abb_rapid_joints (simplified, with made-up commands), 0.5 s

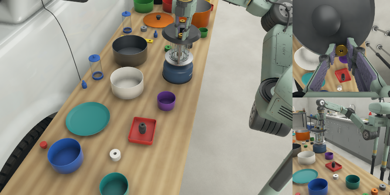R joints 63 118 -75 87 -62 105 105, 708 -108 276, 0 -1 -100, -96 -29 0, 23. Torso joints 615. Base. Camera 108 636 847, 52 -47 -71, -67 -74 -1
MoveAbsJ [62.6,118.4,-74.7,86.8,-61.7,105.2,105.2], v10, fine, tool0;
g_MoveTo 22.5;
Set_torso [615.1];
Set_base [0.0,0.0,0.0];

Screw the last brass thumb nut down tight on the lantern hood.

MoveAbsJ [62.6,118.2,-74.0,86.7,-61.6,105.5,122.7], v10, fine, tool0;
g_MoveTo 0.0;
Set_base [-0.1,-0.1,0.0];
